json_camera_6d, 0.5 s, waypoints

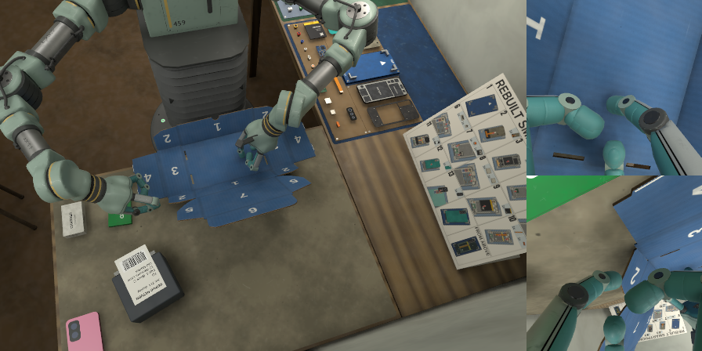R -278 72 905, 61 26 75, 53 -84 -14, 9, tips 0 0 147, 17 9 108, -16 10 109. L -57 -61 1015, -51 41 75, -80 -56 -24, 9, tips 0 0 147, 16 -9 108, -16 -9 108. Base. Camera 1769, 7 -41 -91
{"right": {"position": [-0.278, 0.072, 0.905], "rotation": [-0.594, -0.484, 0.643, 0.529, -0.837, -0.141], "gripper": 0.009, "thumb": [0.000, 0.000, 0.147], "index": [0.017, 0.009, 0.108], "middle": [-0.016, 0.010, 0.109]}, "left": {"position": [-0.057, -0.061, 1.015], "rotation": [-0.320, 0.722, -0.614, -0.795, -0.557, -0.240], "gripper": 0.009, "thumb": [0.000, 0.000, 0.147], "index": [0.016, -0.009, 0.108], "middle": [-0.016, -0.009, 0.108]}, "base": [0.000, 0.000, 0.000]}

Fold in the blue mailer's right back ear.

{"right": {"position": [-0.235, 0.073, 0.918], "rotation": [-0.426, -0.636, 0.643, 0.624, -0.722, -0.301], "gripper": 0.009, "thumb": [0.000, 0.000, 0.146], "index": [0.017, 0.009, 0.108], "middle": [-0.016, 0.009, 0.109]}, "left": {"position": [-0.058, -0.059, 1.025], "rotation": [-0.322, 0.727, -0.606, -0.796, -0.554, -0.242], "gripper": 0.013, "thumb": [0.000, 0.006, 0.150], "index": [0.016, -0.009, 0.108], "middle": [-0.017, -0.010, 0.109]}, "base": [0.000, 0.000, 0.000]}
